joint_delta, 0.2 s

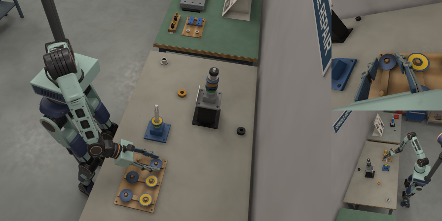R joints 47 53 5 110 98 46 18, 561 -199 898, 73 35 -58, 44 -90 1, 54. Torso joints 424. Base. Camera 856 -799 2061, -24 59 -77, 93 37 0

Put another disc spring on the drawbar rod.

R499481499508486501516491 B500500500
